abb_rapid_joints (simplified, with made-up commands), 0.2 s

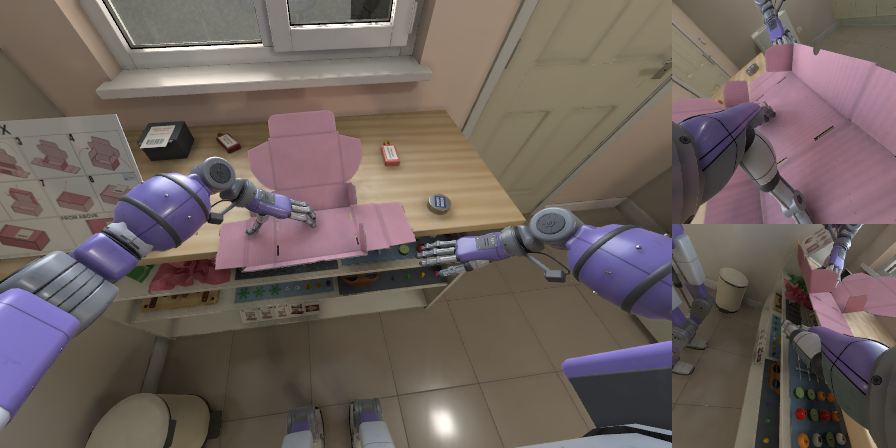R joints 15 65 -22 91 99 -57 -77, 339 -348 825, -1 -3 -100, 33 95 -3, 30, tips 55 104 74, 26 144 97, 4 153 102, -18 145 97. L joints 61 30 -57 70 88 -66 -68, 492 97 857, 2 -1 -100, -2 100 -1, 96, tips 20 37 106, 21 -130 107, 3 -131 108, -13 -131 104. Torso joints 506. Base. Head -6 54. Camera 111 -8 1391, 58 -6 -81, -10 -99 0
T_ROB_R: MoveAbsJ [14.7,64.7,-22.5,90.7,99.4,-56.7,-77.5], v10, fine, tool0;
T_ROB_R: g_MoveTo 29.8;
T_ROB_R: Set_thumb [55.4,103.8,74.2];
T_ROB_R: Set_index [26.5,143.7,96.9];
T_ROB_R: Set_middle [4.2,153.5,102.0];
T_ROB_R: Set_ring [-17.8,144.6,97.2];
T_ROB_L: MoveAbsJ [61.4,30.5,-56.5,70.3,87.6,-65.7,-67.7], v10, fine, tool0;
T_ROB_L: g_MoveTo 96.0;
T_ROB_L: Set_thumb [19.5,36.6,106.0];
T_ROB_L: Set_index [21.0,-130.1,106.6];
T_ROB_L: Set_middle [3.1,-130.8,107.5];
T_ROB_L: Set_ring [-12.7,-130.9,104.3];
Set_torso [505.7];
Set_base [0.0,0.0,0.0];
Set_head [-6.0,54.1];

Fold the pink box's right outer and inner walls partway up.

T_ROB_R: MoveAbsJ [15.4,64.5,-22.6,90.7,99.0,-57.0,-77.0], v20, fine, tool0;
T_ROB_R: g_MoveTo 29.6;
T_ROB_R: Set_thumb [55.3,103.8,74.3];
T_ROB_R: Set_index [26.4,143.0,96.3];
T_ROB_R: Set_middle [4.3,153.5,102.0];
T_ROB_R: Set_ring [-17.9,144.6,97.2];
T_ROB_L: MoveAbsJ [62.4,29.0,-58.7,67.7,84.9,-66.7,-67.4], v80, fine, tool0;
T_ROB_L: Set_thumb [10.0,30.1,110.5];
T_ROB_L: Set_index [21.0,-129.8,107.2];
T_ROB_L: Set_middle [5.0,-105.8,118.6];
T_ROB_L: Set_ring [-12.7,-131.2,103.9];
Set_torso [504.7];
Set_base [0.1,0.0,0.0];
